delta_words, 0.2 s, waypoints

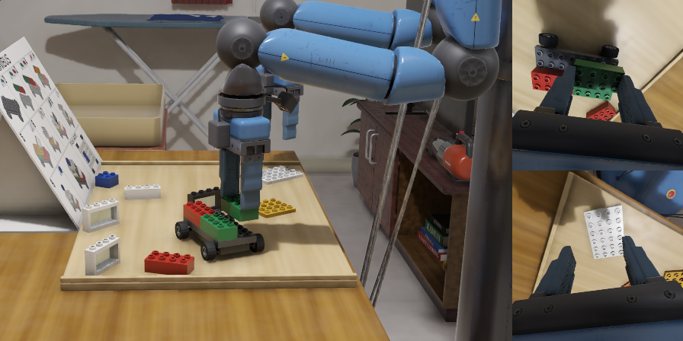R 49 378 1639, 0 100 0, 66 0 -75, 62. L -15 381 1216, 0 100 0, 47 0 -88, 56. Base. Camera 482, 1 27 96, 100 -2 0

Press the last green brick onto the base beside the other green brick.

R right 0 L left 1 down 13 close 11 B500500500
